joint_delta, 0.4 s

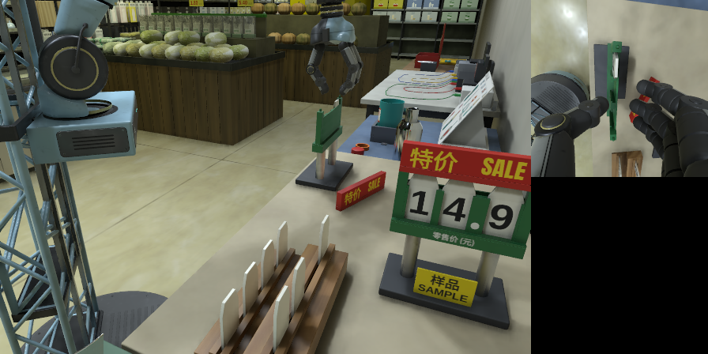R joints -12 23 -13 104 2 48 41, 710 8 269, 9 -6 -99, 75 -66 11, 29, tips 0 -28 176, 30 32 179, 0 25 178, -30 33 178. Torso joints 507. Camera 228 -975 466, 25 88 -40, 96 -28 0

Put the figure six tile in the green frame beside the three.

R559445485586500466421501t500499500i500495500m500501500r500495500
